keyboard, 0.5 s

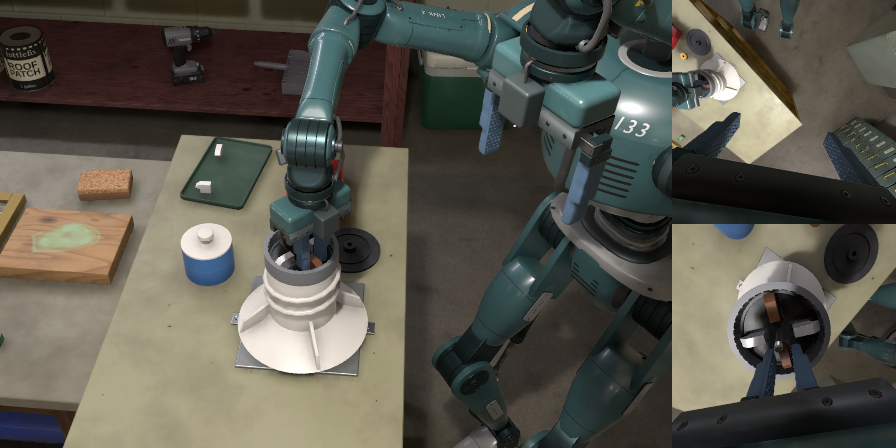R -24 820 804, 1 100 -1, 76 0 65, 22. L 193 470 576, 0 100 0, 52 0 -86, 110. Base. Camera 1002, 1 68 73, 100 -1 0

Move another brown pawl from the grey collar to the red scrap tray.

R> r5 x22
